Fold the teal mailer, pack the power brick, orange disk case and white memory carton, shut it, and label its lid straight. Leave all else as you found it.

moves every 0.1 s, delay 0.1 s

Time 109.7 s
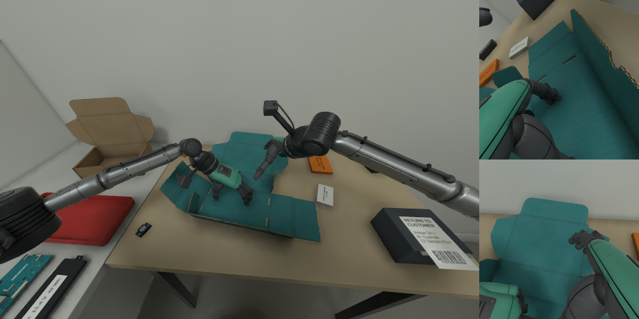C539 R513576342444582507530513594096t515464607i521629607m504630609r487630605l470622588e601553268 L490606333501600501401501513090t515505624i524401626m508400624r491459565l479461558e403558286 E507529

R503519499500506500500t500500499l499503496
R504527498499508500500
R504532498499509500500e501511495
R502531499500506500500e501510495
R501525499500503500500e501509495
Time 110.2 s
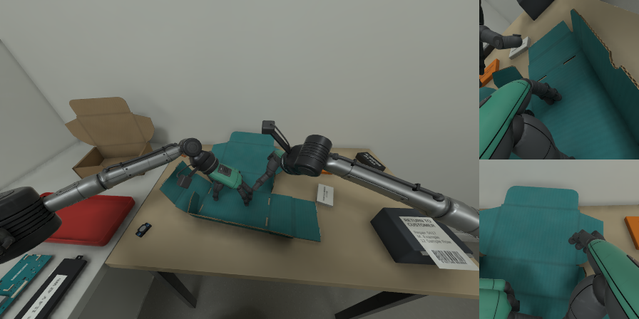C539 R515588341445582513542514590096t515464606i521629607m504630608r488631604l470623586e602557266 L490606333501600501401501513090t515505624i524401626m508400624r491459565l479461558e403557286 E507529

R499516494e501506495
R497508488e503503495
R496502485
R496500484
R496496486
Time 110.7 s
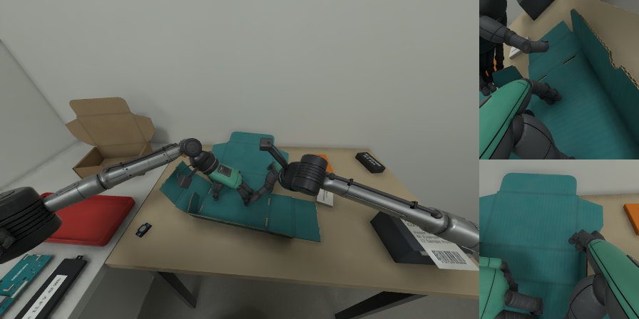C539 R514593335445582514543514589096t515464606i521629607m504630608r488631604l470623586e603560264 L490606333501600501401501513090t515505624i524401626m508400624r491459565l479461558e403558286 E507529

R496494486
R496495486501500500500
R496497485502500500500
R496499485502500500500m499498501
R496500484502500500500
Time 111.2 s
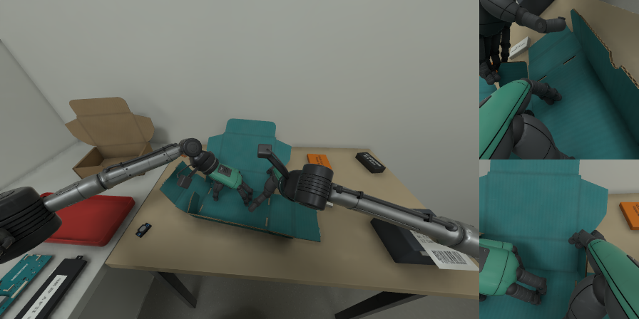C539 R512591327445582516543511590096t515464606i521629607m505632608r487632604l470623586e604561262 L490606333501600501401501513090t515505624i524401626m508400624r491459565l479461558e403558286 E507529

R496502484502500499500m498498501
R495504484502500499500r501498502e502502498
R496506485502500499500m497498500e502502497
R496508486503500500500r501497503e502504495
R499510488505498499500m496498500r502496503
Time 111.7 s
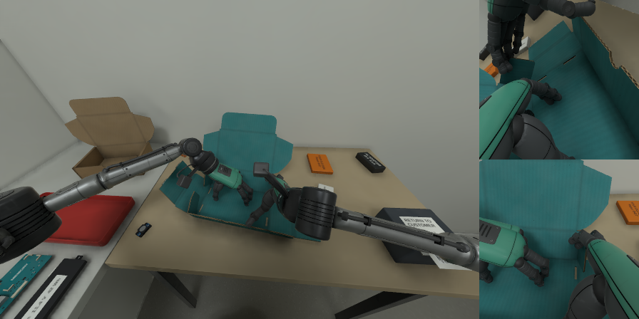C539 R510592318447582520543506590096t515464606i521629607m506630608r486633603l470623586e605562260 L490606333501600501401501513090t515505624i524401626m508400624r491459565l479461558e403558285 E507529

R501512491506495499500r502495503
R501513496507496499500r502494503
R500513499508499498500m495499501
R500512500507500498500r502494504
R499511501505500499500
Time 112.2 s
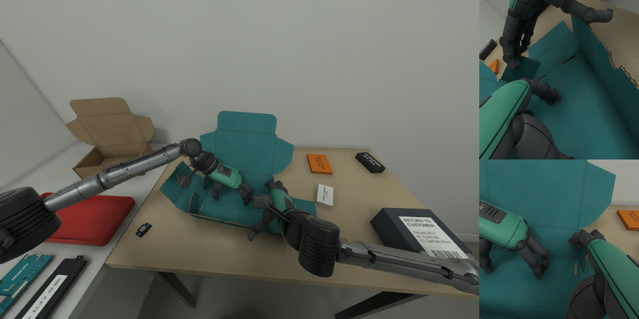C539 R510596315449580530538490592096t515464606i521629607m506630608r487632603l470623586e607565255 L490606333501600501401501513090t515505624i524401626m508400624r491459565l479461558e403558286 E507529

R500509502t500500501m495499501r503494504
R499508503500501501500m494499501r503494504
R497507505499506502500r503493504
R493506507499512503500t498501501m494500501
R491505509499515503500
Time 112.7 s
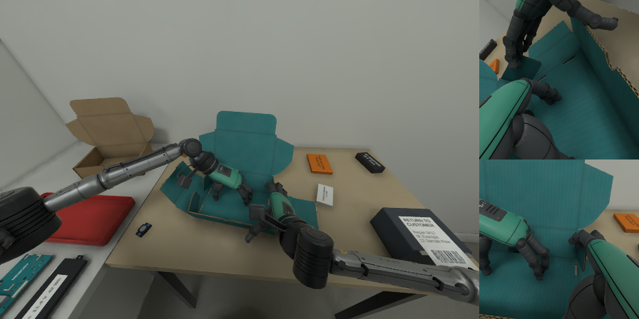C539 R509597316451579537543485589096t516463606i521629607m505630608r487632603l470624585e606568255 L490606333501600501401501513090t514505624i524401626m508400624r491459565l479461558e403558286 E507529

R490505509498515503500m493500501r504493505e473515517
R491504509498515503500t499500500m493500500
R492505510498515504500m492500500r504492505
R492505511500516504500
R493506511501515503500t501500500
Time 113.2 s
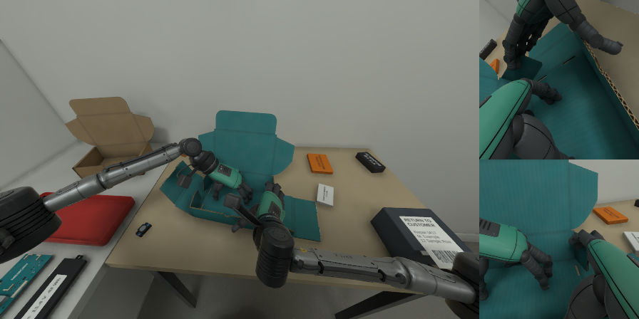C539 R505597320460577550566486574096t514464607i521629607m506629609r487632603l470624585e592575263 L490606333501600501401501513090t514505624i524401626m508400624r491459565l479461558e403558286 E507529

R495506508500509502500m491501499r505491505
Rm491502498
Rt502500500r505490506
Rm490503498
Rm490504498
R500507503496501503500t501500499m489504497r506490506
R500508503493501504500m489504497r506489506
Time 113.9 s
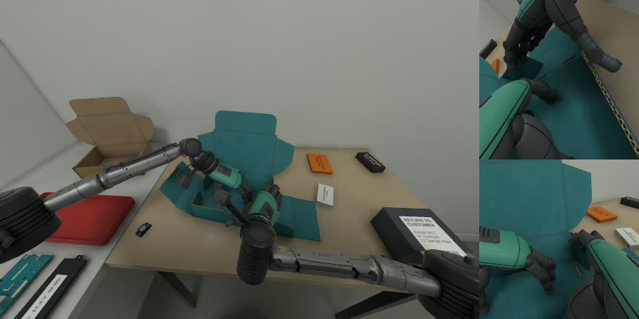C539 R504597322465575556573485567096t515464606i521629607m506628609r486632604l470624585e585578265 L490606333501600501401501513090t514505624i524401626m508400624r491459565l479461558e403558286 E507529

Rm489504497
Rm488504498r506487507
Rr507486508
Rt501501501r507485508
R500508504496499503500m487503499
R502507505495496503500r507484509e510496497
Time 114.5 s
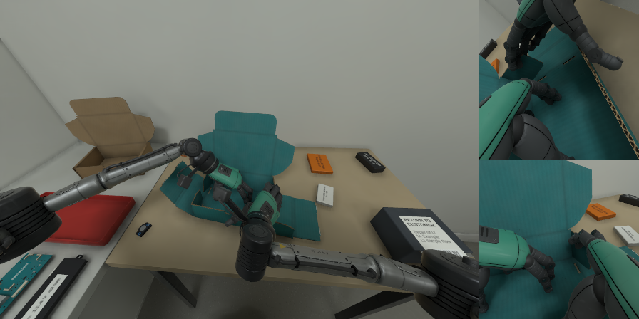C539 R504597322465577553574487566096t515463605i521629607m506630608r486634602l470624585e584579266 L490606333501600501401501513090t514505624i523401626m508400624r491459565l479461558e403558286 E507529

R505505506493494504500m486503499r507483509e516493496
R506505507492492504500t500501501m486503498
R505505507493492504500r508482510
R504507506494495505500t499501501
Rm485502498r508482510
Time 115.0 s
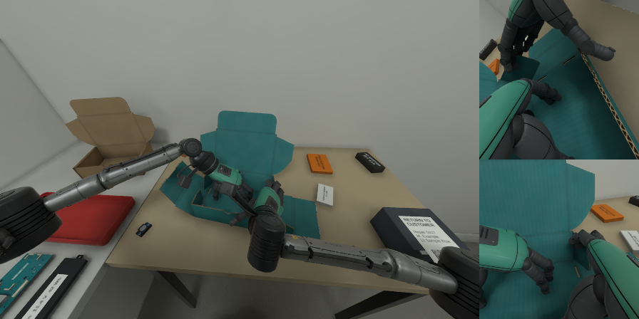C539 R506596322461580546567490574096t516464606i521629607m506631608r486633603l470624585e589575265 L490606333501600502401501513090t514505624i523401626m507400624r491459565l479461558e403558286 E507529

Rr508481510
hold
Rm484502498
Rr508480511
R499510504t499501501m484502497r509480511
R498511503497501504500m483502497
R496511502499504504500r509480511
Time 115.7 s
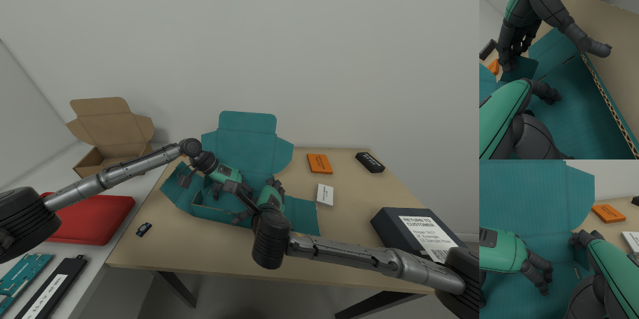C539 R506596322460580545566491575096t515464606i521629607m506630609r486632603l470624585e590575265 L490606333501600502401501513090t514505624i523401626m507400624r491459565l479461558e403558286 E507529

R494512501499507505500r509479511
R493511501498509505500m483504496
R493511502497510505500m482505496
R493510502496509505500t500499500m482506495r510479510
R495510502496508505500m482507494r510478510
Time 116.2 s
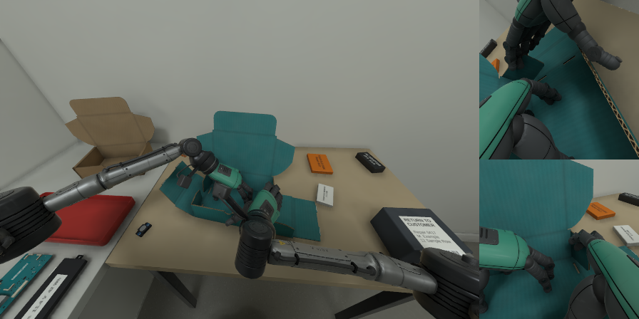C539 R504597321466578553575489565096t514464607i521629607m505627610r486632604l470624585e583579266 L490606333501600501401501513090t514505624i523401626m508400624r491459565l479461558e403558286 E507529

R496509502496507505500t501500500m482508494e489505501
R497508502496506505500t501500500m482510493r510477510e492503501
R498507503496505504500m482511492
R500506503496503504500m482512492r510476510
Rm482513491
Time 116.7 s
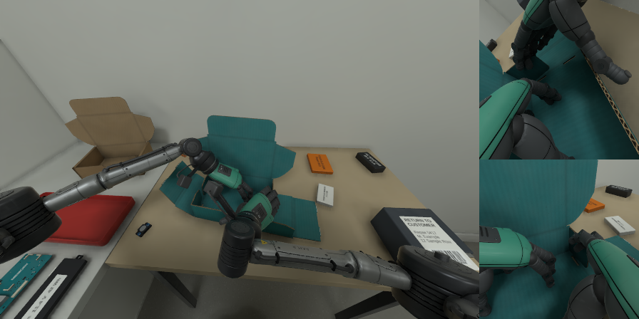C539 R501599321470578554582492557096t514464607i521629607m504625611r486633604l470624585e577580268 L490606333501600501401501513090t514505624i524401626m508400624r491459565l479461558e403558286 E507529

Rt500500499m482514490r511475510
R501506503m481515489
Rt500501499r511474510 L498510502t501493501i500506500m499503502
Rt501501500m481516488 L498505502t501481501i500512500m499510501r500500499l500500499
Rm481517488 L498498502t502466500i499519501m499517501r499500497l500500498
Rm481517487 L498484502t503457495i499522500m499523499
